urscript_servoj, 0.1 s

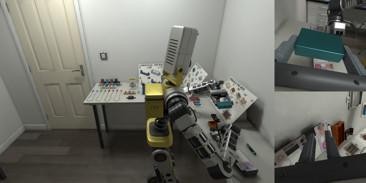R joints 38 39 -59 110 81 -61 43, 359 -13 91, -6 71 -70, -13 69 71, 20. L joints 26 37 -14 103 -71 78 -63, 431 115 249, 3 -96 -29, -100 0 -9, 89. Torso joints 469. Base. Camera -112 -899 868, -6 89 -45, 100 4 -4
servoj([0.6591, 0.6774, -1.0247, 1.9281, 1.4122, -1.0674, 0.7557]) # right
rq_move(208) # right
servoj([0.4555, 0.6409, -0.2470, 1.7903, -1.2396, 1.3698, -1.1004]) # left
rq_move(48) # left
set_torso([0.469])
set_base([0.000, 0.000, 0.0000])

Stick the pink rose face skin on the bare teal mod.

servoj([0.6510, 0.6599, -1.0360, 1.9079, 1.3995, -1.0581, 0.7443]) # right
servoj([0.4552, 0.6406, -0.2462, 1.7903, -1.2386, 1.3696, -1.1010]) # left
rq_move(71) # left
set_base([0.000, 0.000, 0.0003])
